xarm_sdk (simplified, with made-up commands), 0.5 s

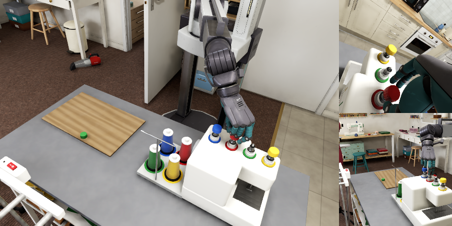R 635 429 277, 1 0 -100, 34 94 0, 35, tips 15 23 122, 24 72 123, 6 73 123, -8 31 78, -18 32 70. Base. Camera 1201 523 798, -65 -39 -65, -56 82 6
arm.set_servo_cartesian([635.4, 428.8, 277.0, -180.0, 0.6, 160.1])
arm.set_gripper_position(320)
arm.move_thumb(14.7, 22.6, 121.9)
arm.move_index(24.1, 72.5, 123.2)
arm.move_middle(6.3, 72.8, 122.9)
arm.move_ring(-8.4, 31.2, 78.4)
arm.move_little(-17.7, 32.3, 70.1)
base.move(0.0, 0.0, 0.0)

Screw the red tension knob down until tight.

arm.set_servo_cartesian([634.9, 429.3, 277.1, -180.5, 0.4, 196.3])
arm.move_thumb(14.6, 22.8, 121.9)
arm.move_middle(6.2, 72.1, 122.8)
arm.move_ring(-8.5, 31.0, 77.5)
arm.move_little(-17.5, 32.5, 71.0)
base.move(0.0, -0.1, 0.0)
